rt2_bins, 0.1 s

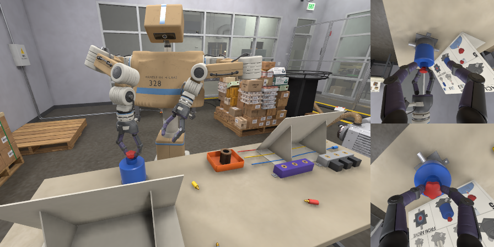R 458 -100 174, 0 0 -100, 29 96 0, 29, tips 0 -22 145, 0 24 146. L 385 48 221, 39 -42 -82, 74 68 0, 63, tips 0 40 146, 0 -40 147. Base. Camera 1030 152 540, -93 -5 -37, -5 100 0

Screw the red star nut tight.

0 128 128 128 128 127 86 225 128 128 128 128 128 128 128 128 128 128 128 128 128 128 128 128 128 128 128 128 128 128
